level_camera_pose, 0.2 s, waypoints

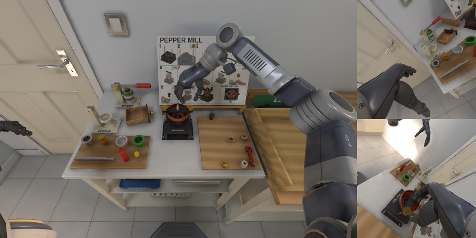R 42 382 438, 0 100 -1, -99 0 -12, 33, tips 15 23 124, 24 71 125, 6 71 126, -10 41 66, -22 39 60. L -477 381 218, 0 100 0, 0 0 -100, 96, tips 15 12 123, 21 -106 124, 4 -106 125, -13 -107 122, -28 -104 102. Base. Head 0 49. Camera 577, 0 75 66, 100 0 0
R510595359500600499401500488033t500500500i500500500m500500500r500500500l500500500 L381595304500600500500500400096t500500500i500500500m500500500r500500500l500500500 B500500500 E500500

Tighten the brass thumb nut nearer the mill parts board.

R512598359500600499404500473034t500499500m499500500 E501500
